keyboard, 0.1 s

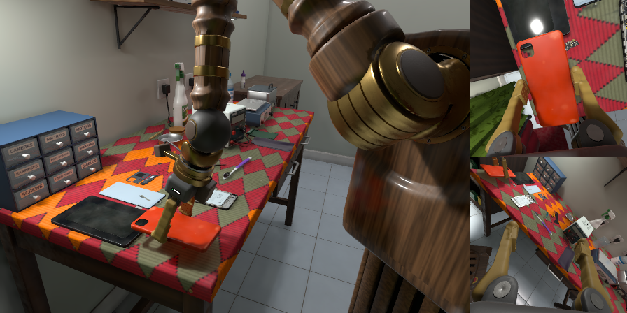R 326 140 790, -92 39 0, -14 -33 93, 100. L -101 346 474, -32 94 13, 38 0 93, 76. Camera 401, 2 40 92, 100 -5 0

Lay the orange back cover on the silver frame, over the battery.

L> d5 w23 x5
